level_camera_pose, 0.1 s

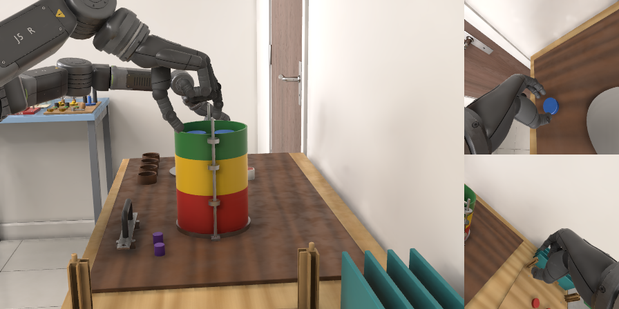R -55 155 871, 25 97 7, 93 -26 26, 28, tips 15 17 124, 15 77 126, 7 44 74, -10 40 66, -22 39 59. L -50 401 1767, 0 100 0, -94 0 -34, 42, tips 15 -18 124, 24 -75 125, 6 -75 125, -10 -40 66, -21 -39 60. Base. Camera 456, 0 24 97, 100 2 0
R486539468525597507593474526028t500500500i500500500m500500500r500500500l500500500 L487600692500600500406500466042t500500500i500500500m500500500r500500500l500500500 B500500500

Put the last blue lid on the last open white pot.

L487601692500600500406500466044t500502500i500497500m500497500
